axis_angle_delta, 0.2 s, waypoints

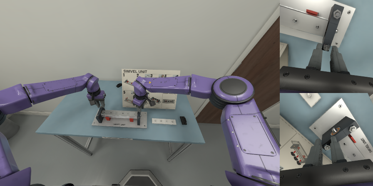R 501 1 959, 0 0 -100, -84 54 0, 23. L 528 277 958, 0 1 -100, -5 100 1, 23. Base. Camera 132 1 1481, 71 1 -71, 1 -100 0

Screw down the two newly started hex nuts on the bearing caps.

right position: 0.0 0.0 0.0; rotation: -0.07 0.07 0.99 1.0
left position: 0.0 0.0 0.0; rotation: 0.06 -0.02 1.00 1.0
base: 0.0 0.0 0.0
